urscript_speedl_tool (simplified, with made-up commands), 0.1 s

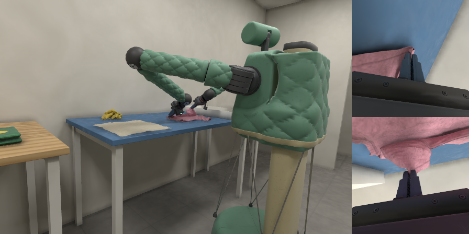R 151 153 1711, -57 58 59, -72 0 -69, 3. L -34 206 1556, -53 64 55, -45 -77 46, 3. Base. Camera 1040, 1 14 99, 100 -4 0

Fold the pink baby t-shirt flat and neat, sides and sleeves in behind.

right: speedl(in_tool([-0.060, -0.001, 0.019, 0.01, -0.19, 0.00]), a=5)
right: rq_move(255)
left: speedl(in_tool([0.003, -0.007, -0.011, 0.00, 0.00, 0.00]), a=5)
left: rq_move(253)
set_base([0.000, 0.000, 0.00])
